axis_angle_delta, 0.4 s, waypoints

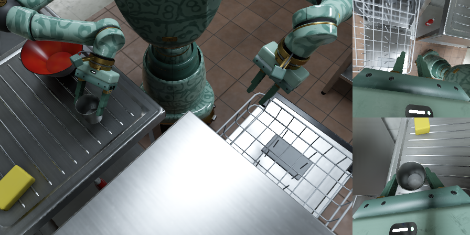R 537 -224 99, 65 -36 -66, -48 -88 1, 68. L 568 236 207, 14 -33 -93, -76 -64 11, 31. Camera 952 50 833, -45 -2 -89, 0 100 -3

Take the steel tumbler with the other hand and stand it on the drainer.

right position: 0.0 -1.2 -3.7; rotation: 0.05 0.04 -1.00 2.4; gripper: 5.8
left position: 0.0 0.0 0.0; rotation: 0.54 -0.66 -0.53 0.1
